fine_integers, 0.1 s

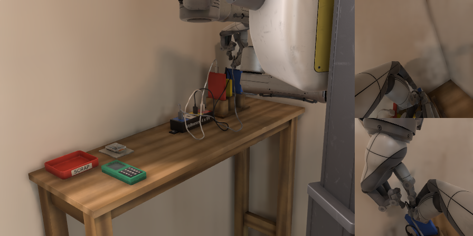R 802 -74 161, 85 35 -40, 42 -91 9, 0, tips 17 44 134, 17 60 136, 7 48 68, -11 47 60. L 808 -70 187, 12 -2 -99, -83 -56 -9, 6, tips 16 -35 134, 17 -66 135, 7 -47 80, -11 -44 71. Base. Camera -574 415 449, 93 -18 -31, -21 -98 -4
80153,-7444,16095,-24234,-6047,-16240,0,1742,4356,13373,1729,5962,13644,727,4821,6774,-1089,4713,6006,80776,-7041,18737,-27340,14630,-1822,556,1596,-3473,13402,1668,-6608,13531,689,-4690,8019,-1075,-4361,7122,0,0,0

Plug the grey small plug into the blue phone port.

80182,-7492,15879,-24272,-6031,-16203,0,2140,7540,11776,2504,2311,11692,722,4777,6822,-1087,4652,6017,80847,-7048,18611,-26718,15834,-1828,384,1596,-3673,13402,1668,-6408,13531,683,-4668,8004,-1074,-4380,7185,6,2,0
